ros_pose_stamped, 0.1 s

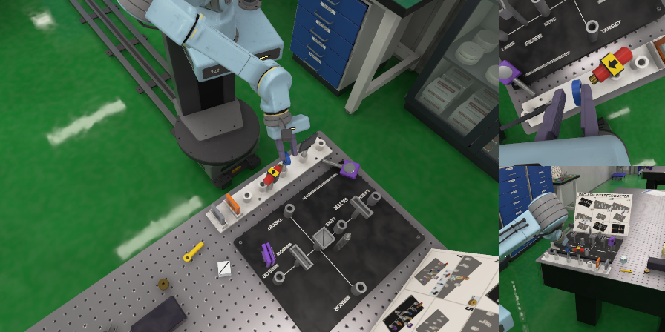R 624 -15 104, 62 -1 -79, -1 -100 1, 24. Camera 1010 -309 860, -44 22 -87, 40 92 3
pose: {position: {x: 0.6244, y: -0.0153, z: 0.1036}, orientation: {x: 0.945, y: -0.002, z: 0.326, w: 0.006}}
gripper: {position: 0.0237}

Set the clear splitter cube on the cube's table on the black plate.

pose: {position: {x: 0.6236, y: -0.0174, z: 0.1076}, orientation: {x: 0.945, y: -0.002, z: 0.326, w: 0.006}}
